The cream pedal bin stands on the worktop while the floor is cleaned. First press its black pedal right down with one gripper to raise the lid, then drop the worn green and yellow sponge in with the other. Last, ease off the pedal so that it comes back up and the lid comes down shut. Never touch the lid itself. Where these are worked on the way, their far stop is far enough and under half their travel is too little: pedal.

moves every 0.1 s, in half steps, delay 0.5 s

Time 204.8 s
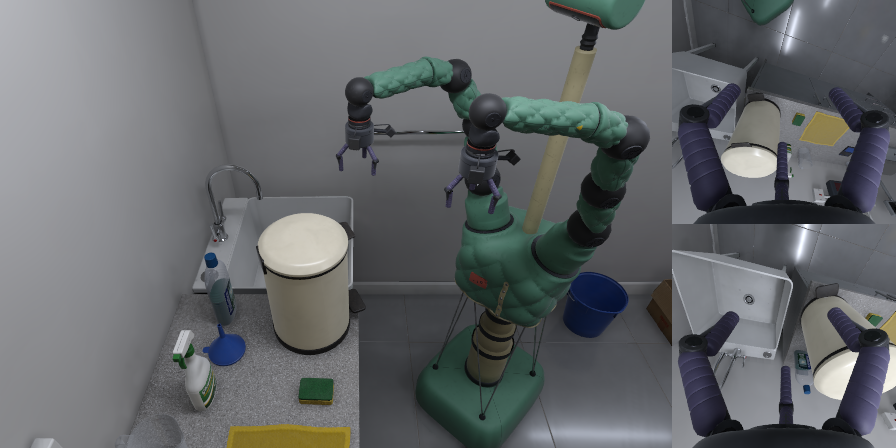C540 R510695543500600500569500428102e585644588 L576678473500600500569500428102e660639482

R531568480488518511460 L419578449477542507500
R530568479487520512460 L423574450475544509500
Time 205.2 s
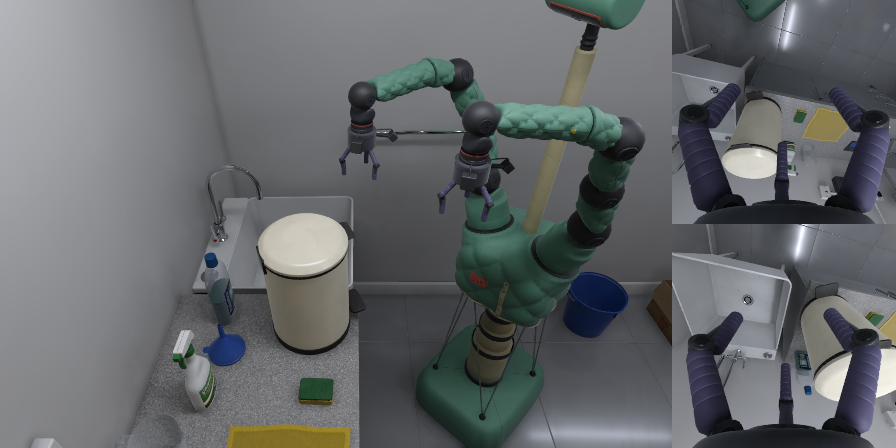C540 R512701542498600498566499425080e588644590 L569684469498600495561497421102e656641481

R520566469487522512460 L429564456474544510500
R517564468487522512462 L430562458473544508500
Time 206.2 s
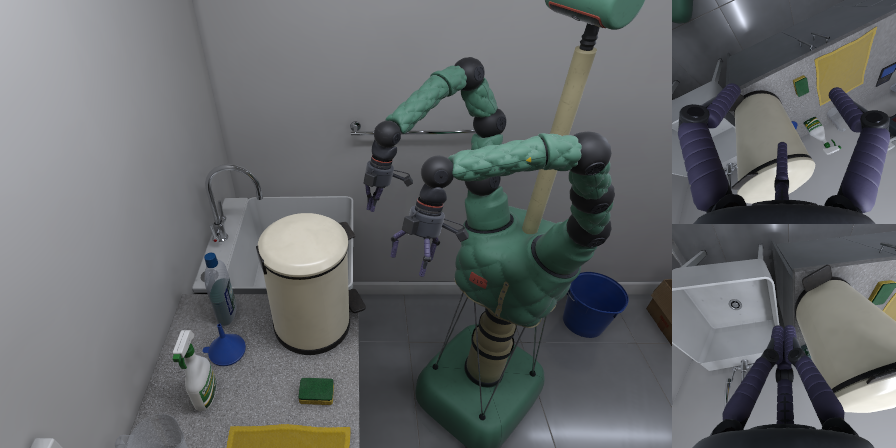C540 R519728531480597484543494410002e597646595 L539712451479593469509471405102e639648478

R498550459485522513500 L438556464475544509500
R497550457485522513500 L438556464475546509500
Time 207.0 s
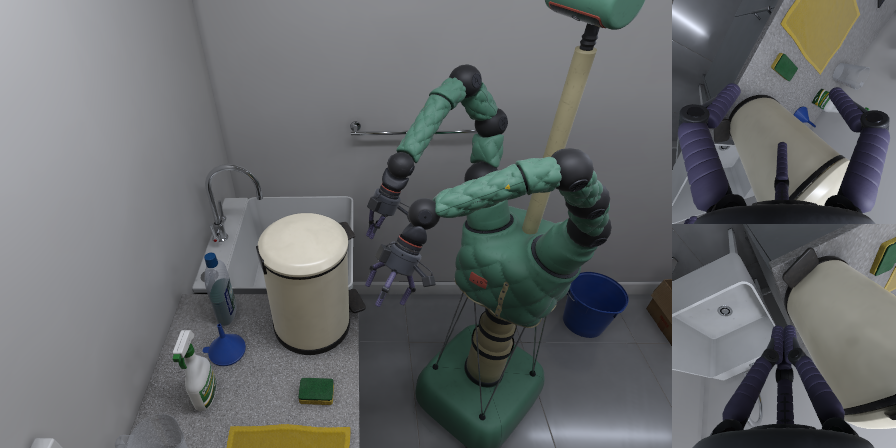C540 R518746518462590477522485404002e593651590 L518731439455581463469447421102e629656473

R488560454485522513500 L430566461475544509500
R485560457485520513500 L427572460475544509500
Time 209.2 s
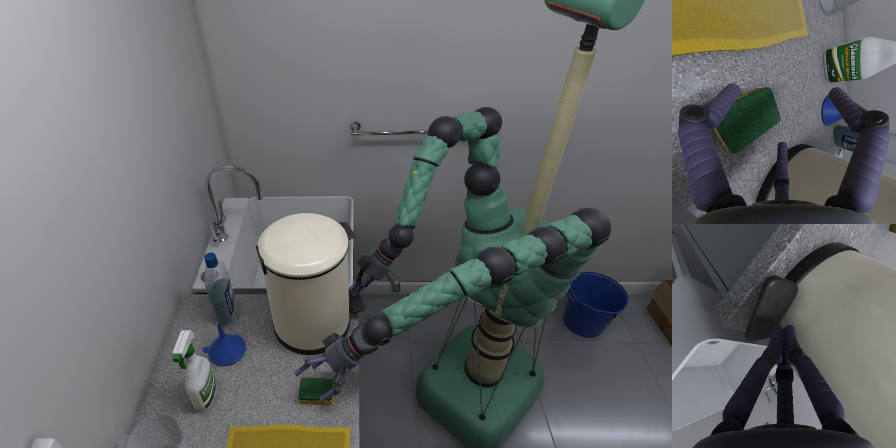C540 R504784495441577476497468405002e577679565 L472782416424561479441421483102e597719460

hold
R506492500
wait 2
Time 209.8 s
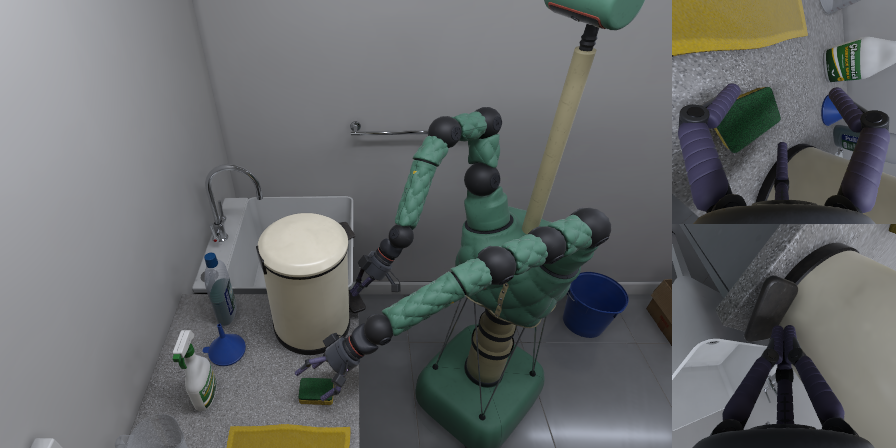C540 R505784495441577476497468405002e578679565 L473782417424561479441421483102e597718460

R503506500 L506504500
R500514500 L506512500
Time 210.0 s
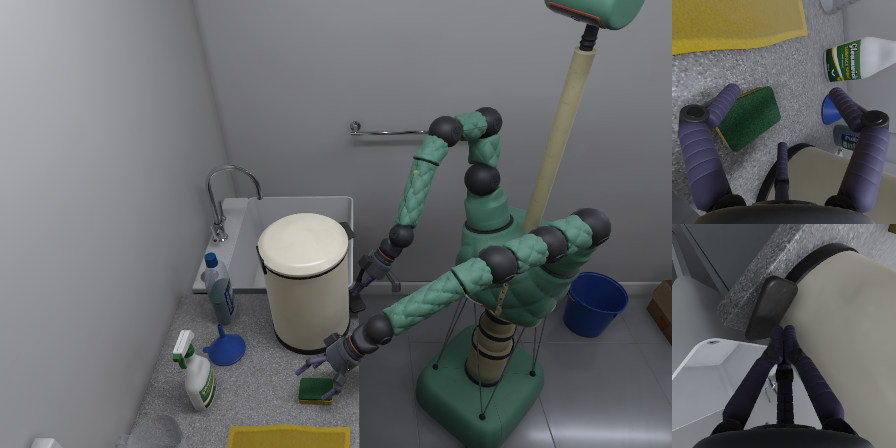C540 R505783495441577476497468405002e578679565 L473782417424561479441421483102e597718460

R500522500 L508528500
R501526499e488520487 L507538499500498500500
R504526502e485516486 L507544499
R507526502e485516486 L506546500
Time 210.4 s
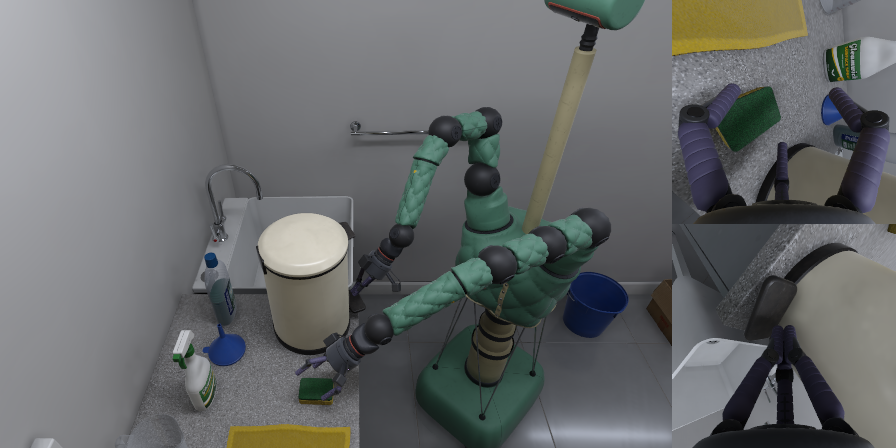C540 R505783495441577476497468405002e578679565 L473782417424561479441421483102e597718460

R505524503e487516488 L506540500
R505530503e481516485 L504534502
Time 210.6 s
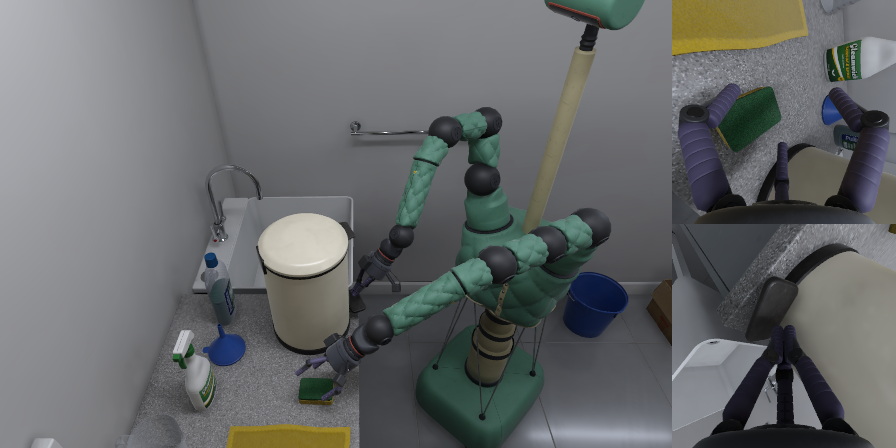C540 R505785495441577476497468405002e577680565 L473783416424561479441421483102e597719460

R505538503e481518485 L503526500
R505542503501500499500e480520483 L501518501
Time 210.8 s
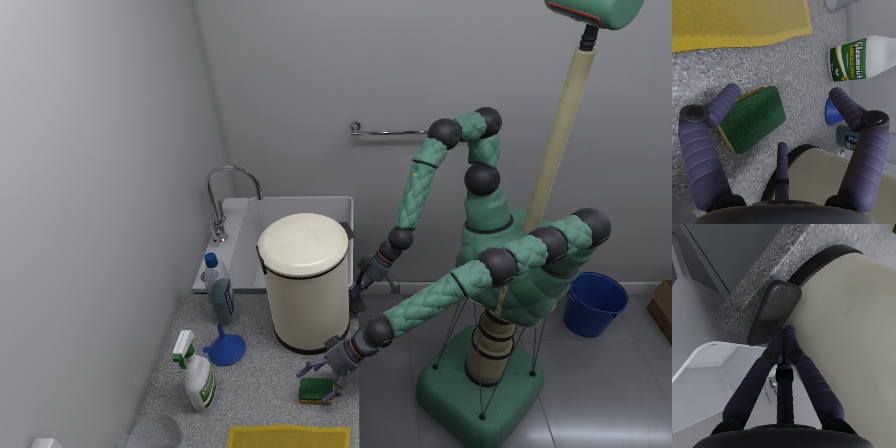C540 R505787495441577476497468405002e577681564 L473787416424562479441421483102e597722460

R505544503
R505542503
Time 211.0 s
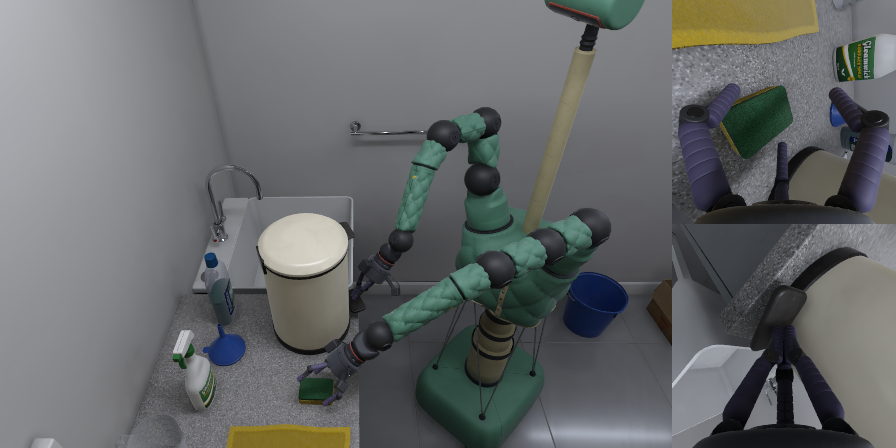C540 R505788495440576476497468405002e576682564 L473790416424562478441421482102e597725460

R505540503
R505536503
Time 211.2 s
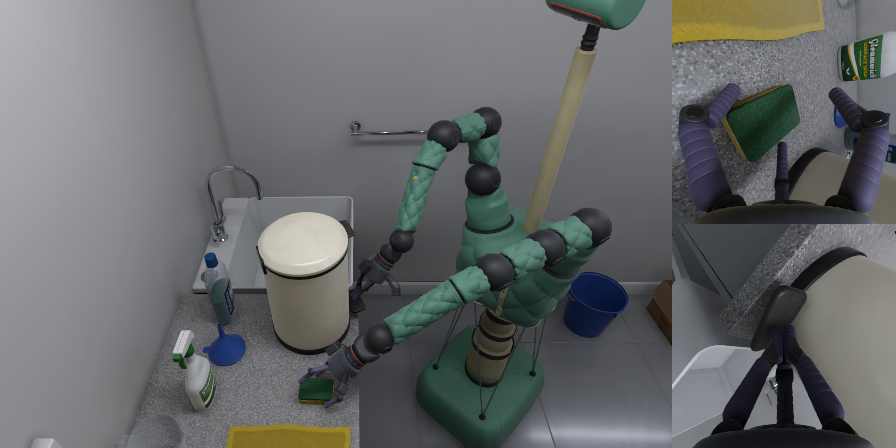C540 R505789495440576476497467406002e575682563 L474793416424561478441421482102e596727460

R505532503e481516485
R507526502e478508485
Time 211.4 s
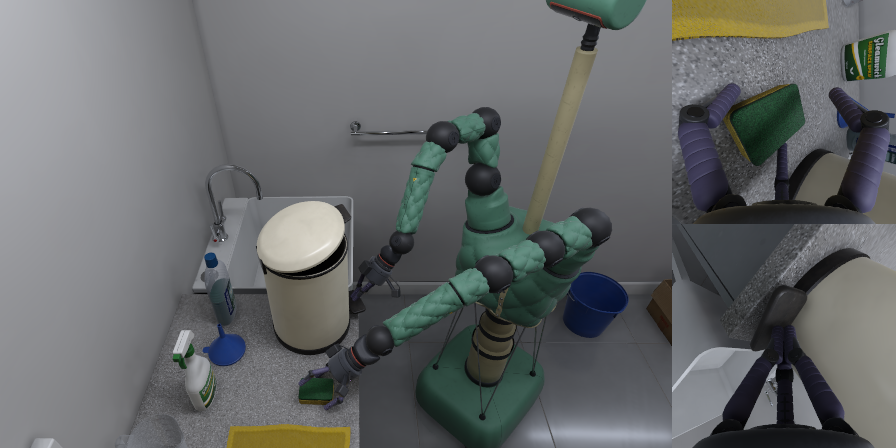C540 R505791495439576476497467406002e574683562 L474795416424561478441421482102e596728460

R508520503e481504488
Re488510489
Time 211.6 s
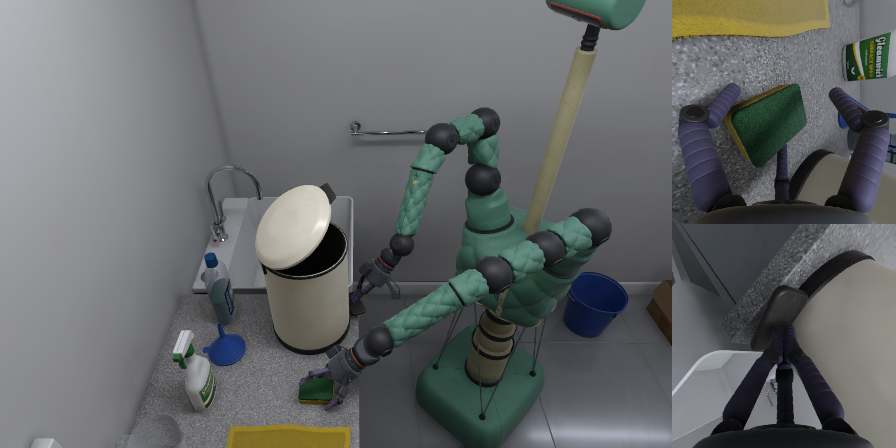C540 R505793495439576476497467406002e574684562 L474795416424561478441421482102e596729460

L503498500
hold
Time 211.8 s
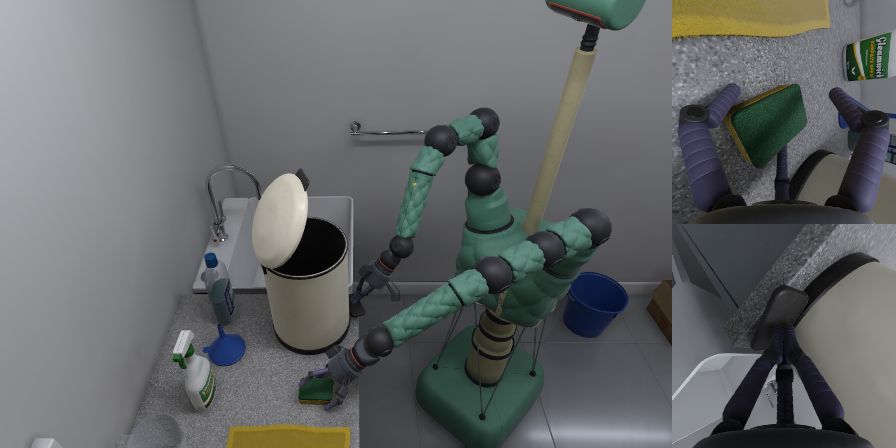C540 R505795495439576476497467406002e574686561 L473795416424561478441421482102e596728460

hold
hold
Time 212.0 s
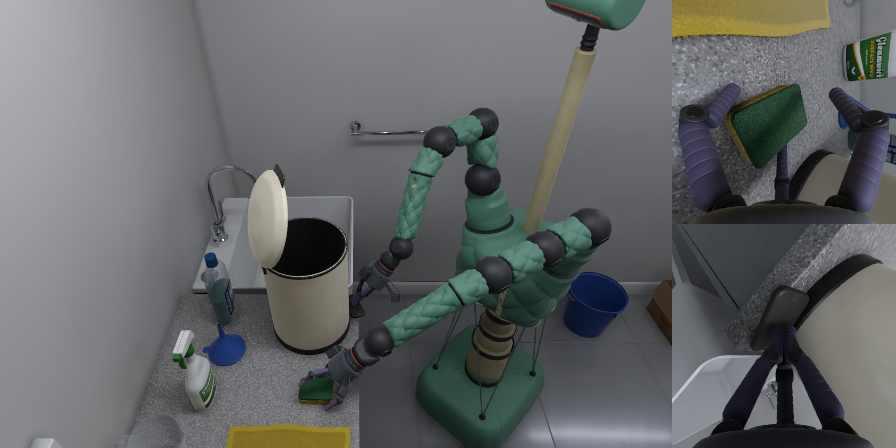C540 R504795495439576476497467406002e572685561 L473795416424561478441421482102e596728460

hold
hold
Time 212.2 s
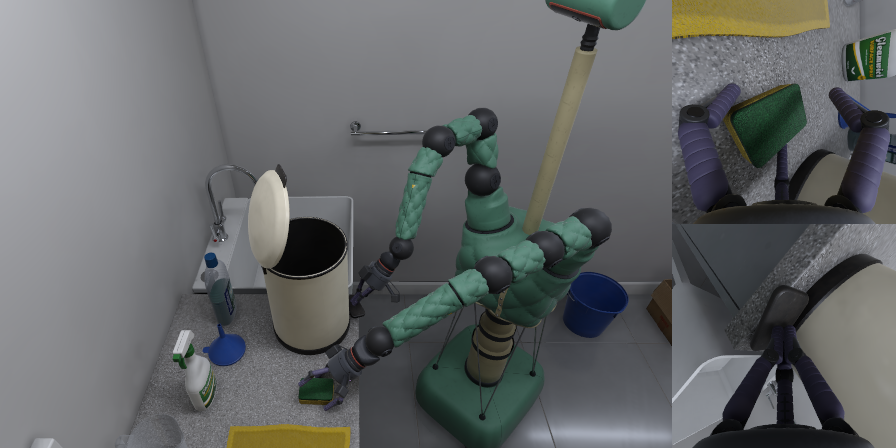C540 R504795495439575476497467406002e572685561 L474795416424561478441421482102e596728460

L501498501
hold
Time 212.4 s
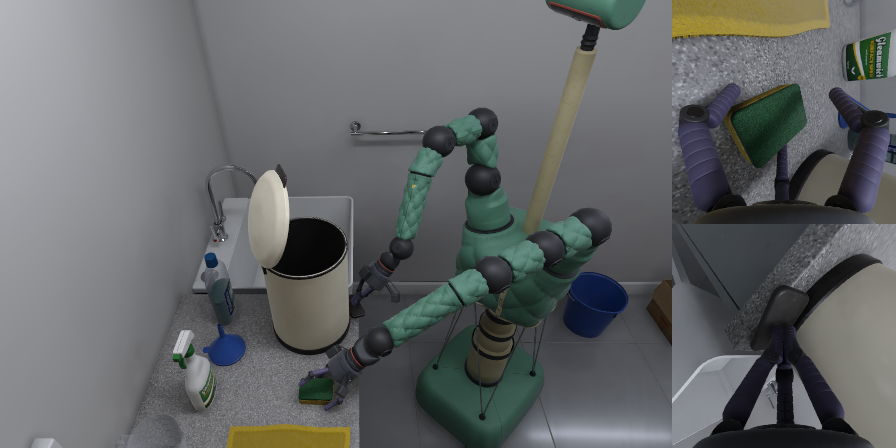C540 R504795495439575476497467406002e572685561 L474795416424561478441421482102e596728460

hold
L501496501
L501496501
hold
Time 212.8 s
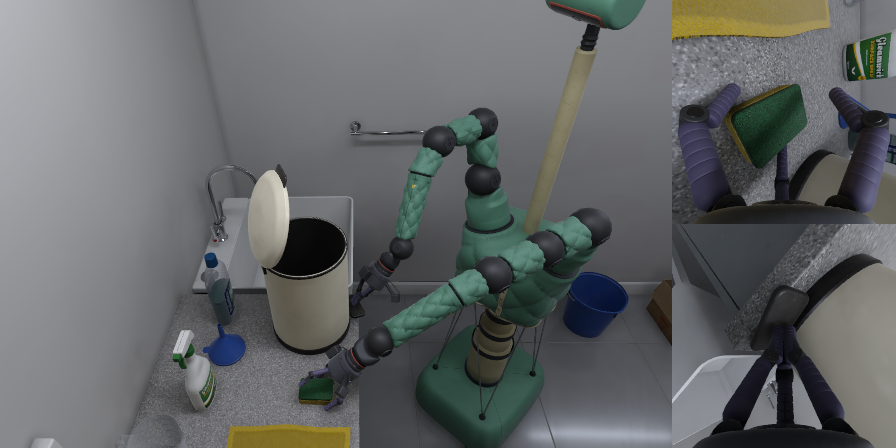C540 R504795495439575476497467406002e572685561 L474795416424561478441421482102e596729460

hold
L501496501500500500460
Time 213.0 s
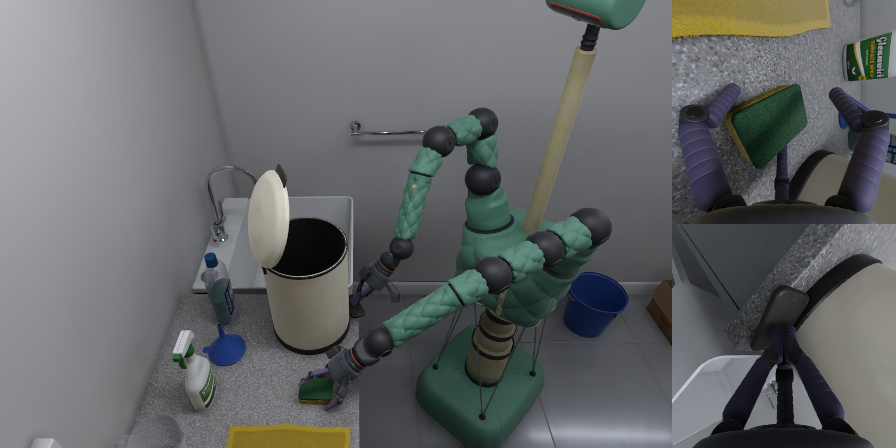C540 R504795495439575476497467406002e572685561 L473796416424561478441421482102e596729461

L501496501500500500460
L501498501500500500460
hold
L504498502500500500460
L504496502500500500472
hold
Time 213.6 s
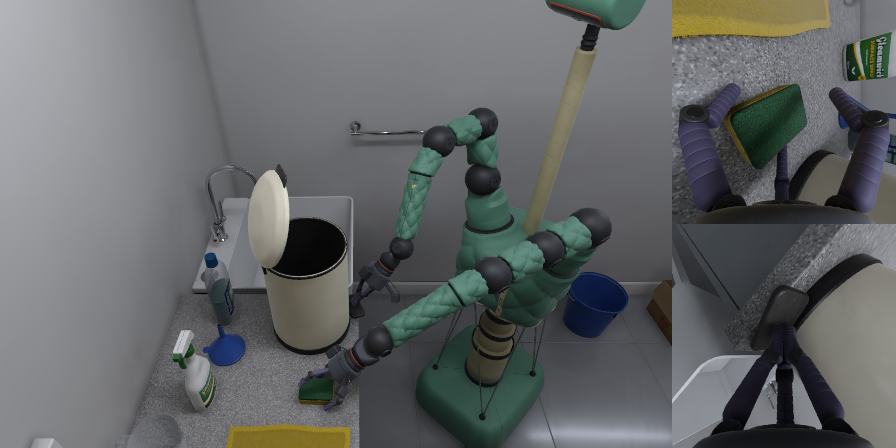C540 R504795495439575476497467406002e572685561 L473796416424562478441421482102e596729461

hold
L501496501
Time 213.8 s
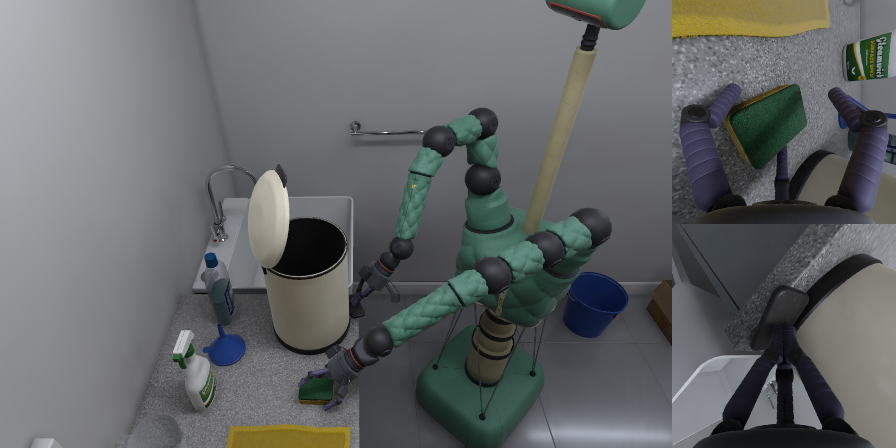C540 R504795495439575476497467406002e572685561 L473796416424562478441421482090e596730461

L504482502
L505464503
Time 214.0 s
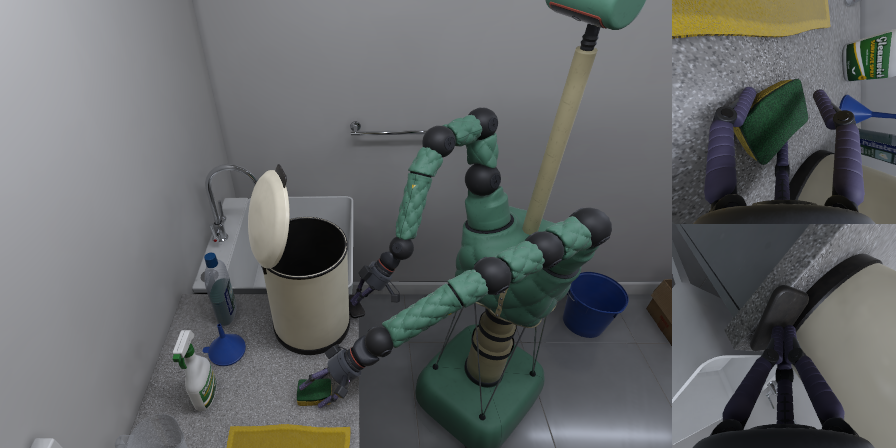C540 R504795495439575476497467406002e572685561 L473796416424562478441421482056e596729461

L511430506
L516400512
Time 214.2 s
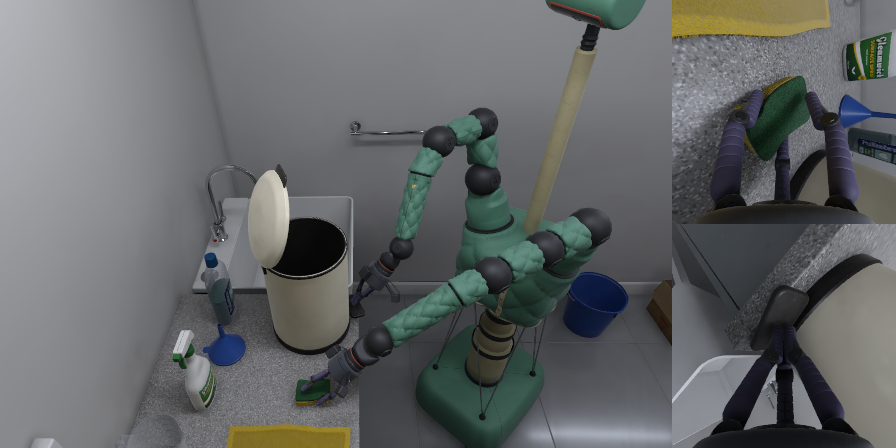C540 R504795495439575476497467406002e572685561 L473795416424562478441421482055e596729461

L523376520500502497500
L528366526
L531362531500504497500
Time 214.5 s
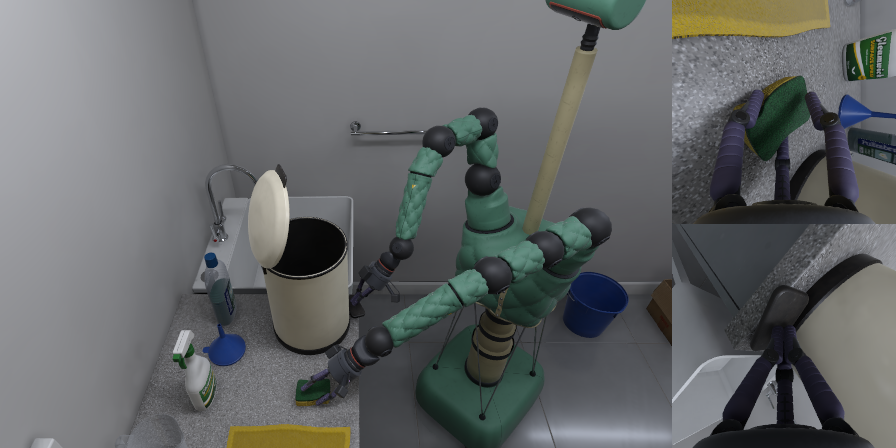C540 R504795495439575476497467406002e572685561 L473795416424562478441421482055e596727460

L533362537502506496500
L537364542502506496500
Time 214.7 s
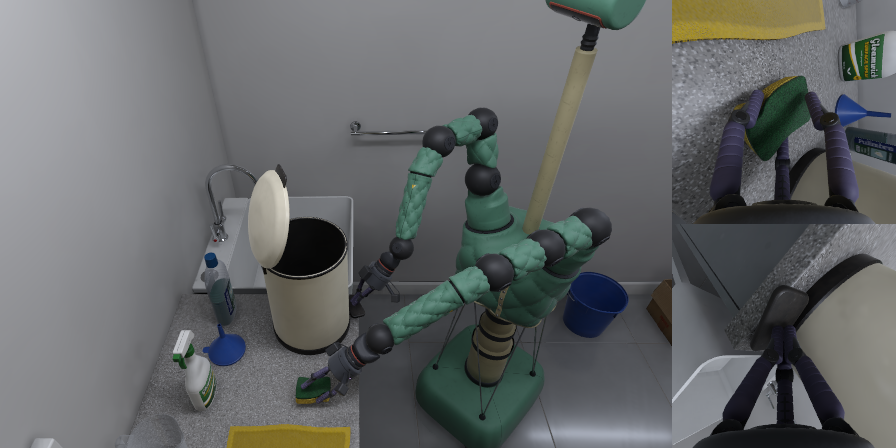C540 R504795495439575476497467406002e572685561 L474791416424561478441421482055e597724460

L540364545502506496500
L541366549502506496500
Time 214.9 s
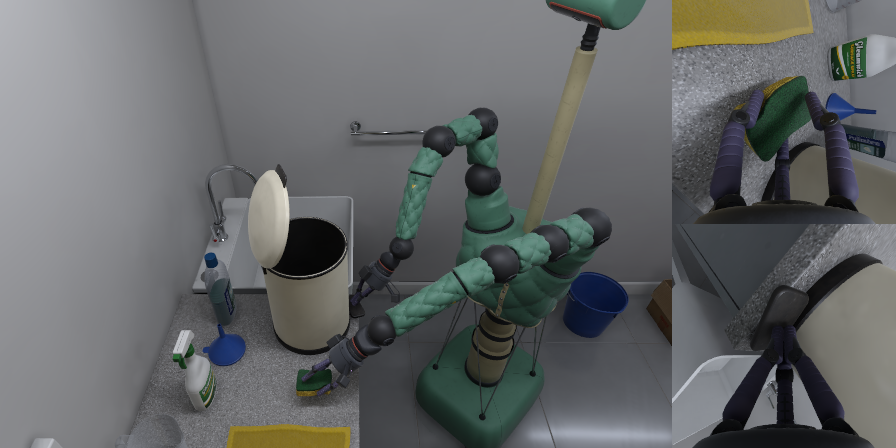C540 R504795495439575476497467406002e572685561 L476780418424562478441421483055e600709459

L542368551500506494500
L542368553500508494500
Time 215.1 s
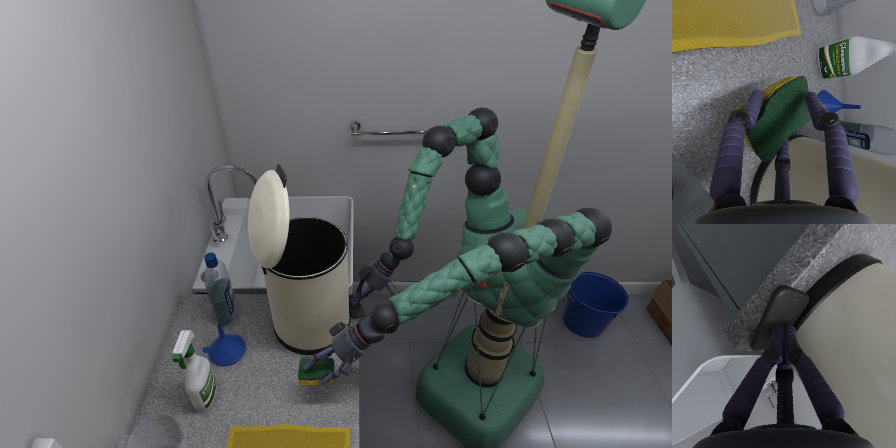C540 R504795495439575476497467406002e572685561 L478769420424562479440421483055e603698459

L542368553500508494500
L544368555502508496500
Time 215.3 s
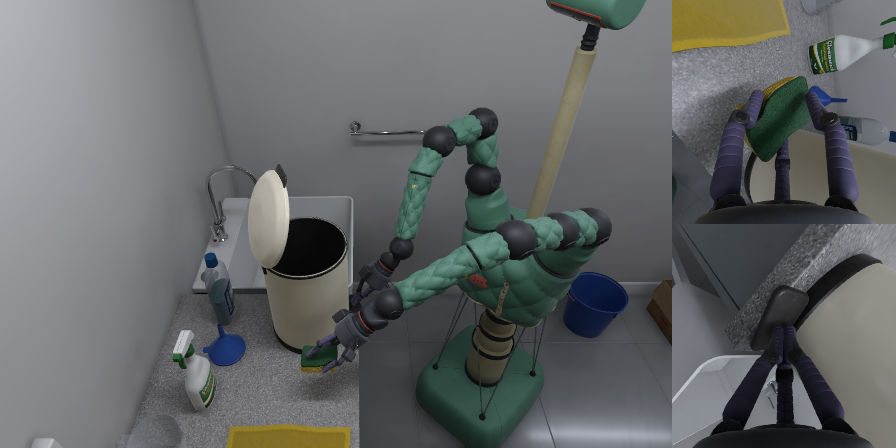C540 R504795495439575476497467406002e572685561 L481758424425563480439422484055e607689460

L544370555503506495500
L539370559503506495500
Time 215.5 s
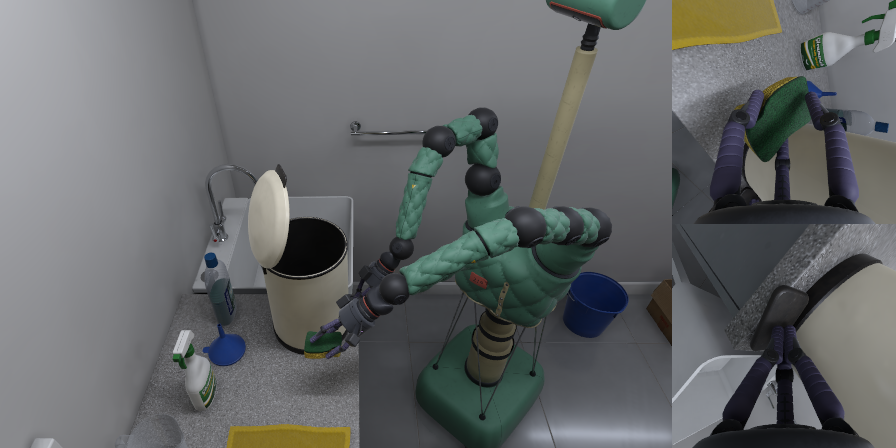C540 R504795495439575476497467406002e572685561 L483750426425563481439423485055e609685461

L535372563500506494500
L527376575500508494500
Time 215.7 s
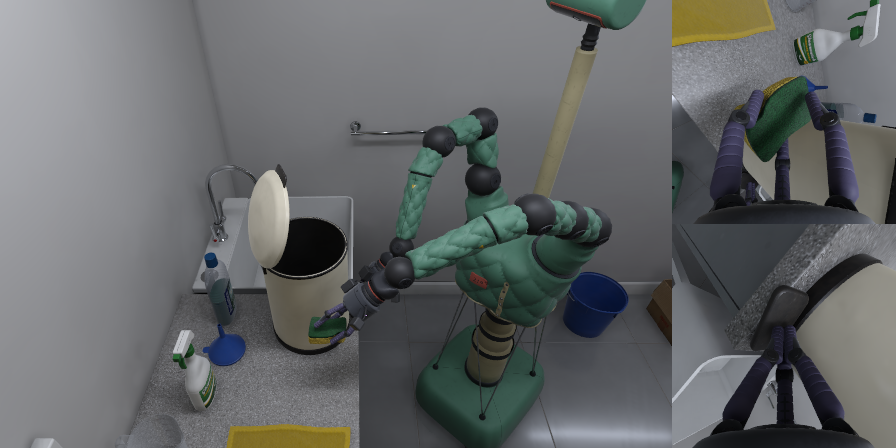C540 R504795495439575476497467406002e572685561 L487738431425564483437423486055e615673464

L515384586
L497402599502506496500
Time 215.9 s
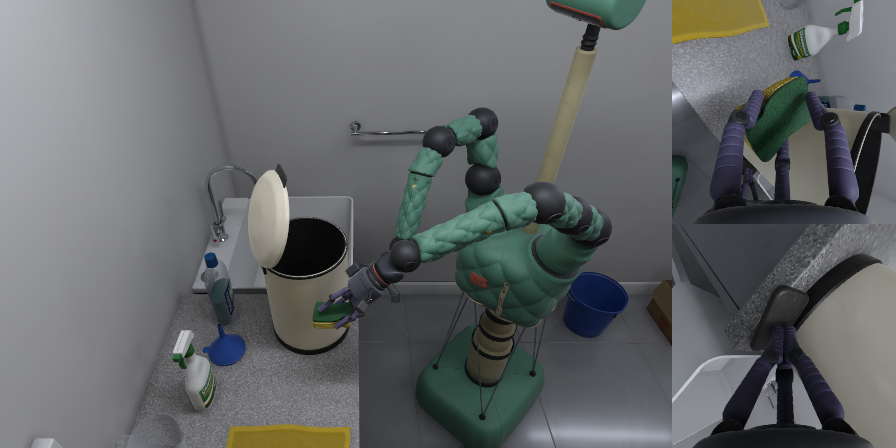C540 R504795495439575476497467406002e572685561 L491727436426565485436424487055e620667466

L480424612502506496500
L458456621502506496500
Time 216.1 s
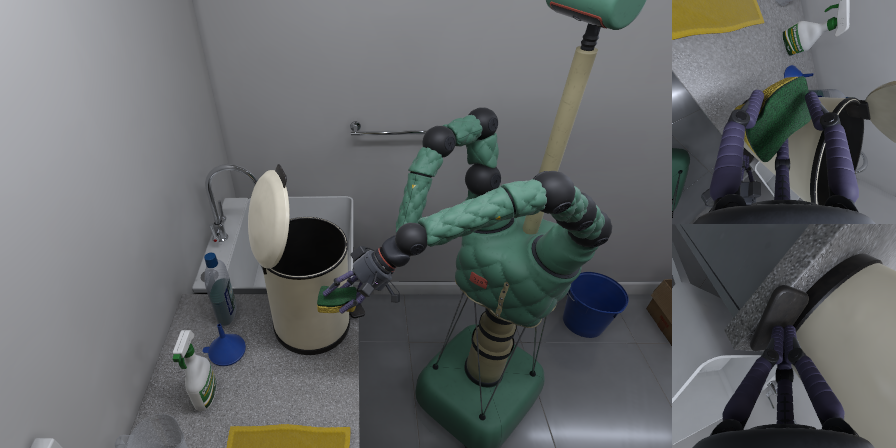C540 R504795495439575476497467406002e572685561 L494717440426566486435425488055e623662469

L441484623
L425510618501504499500
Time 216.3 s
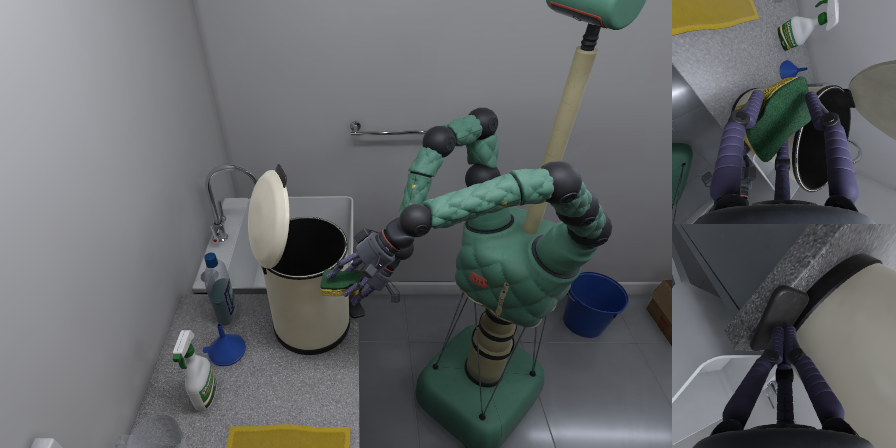C540 R504795495439575476497467406002e572685561 L495710444427567487434426489055e625660471

L419528607
L419546586500502500500
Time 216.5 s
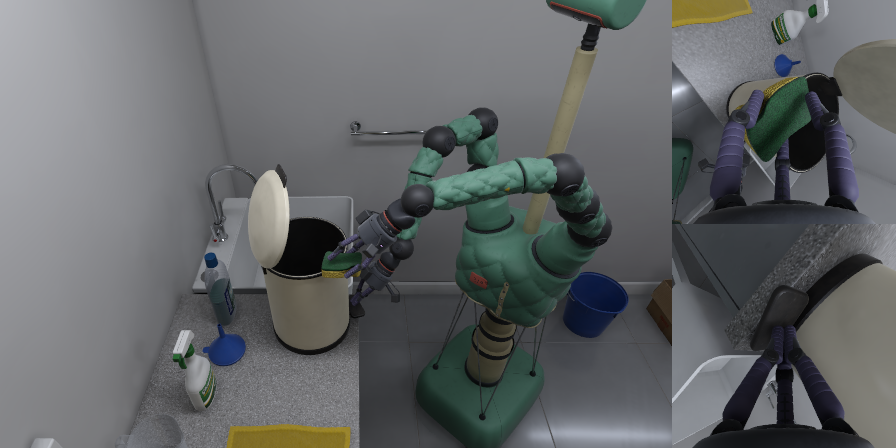C540 R504795495439575476497467406002e572685561 L496700453427568489433427490055e625657476

L426554564
L444552537
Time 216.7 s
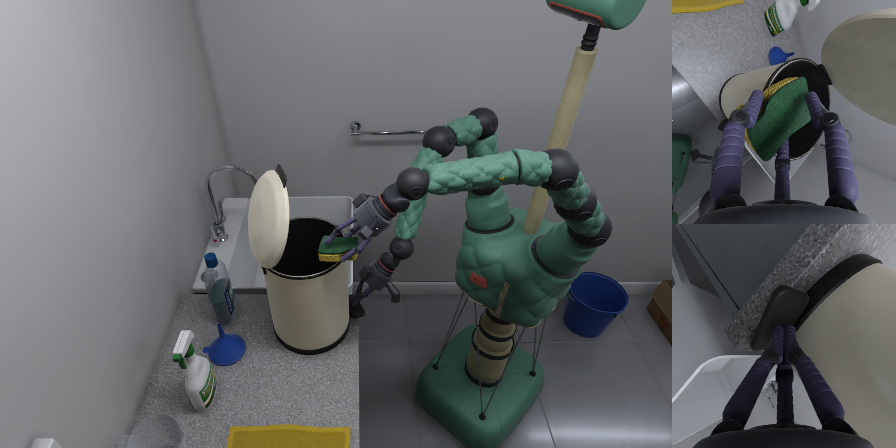C540 R504795495439575476497467406002e572685561 L492697463428569490432427491055e621658481

L462540518
L480522505
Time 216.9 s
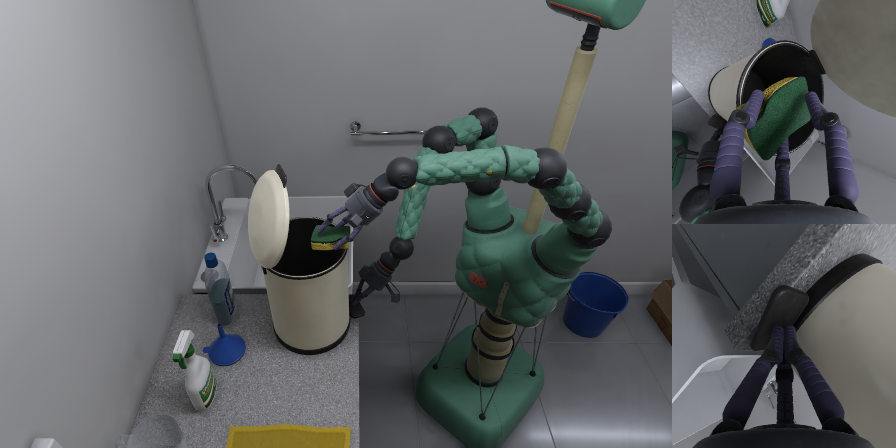C540 R504795495439575476497467406002e572685561 L488697470428569491431428491055e618660483

hold
hold
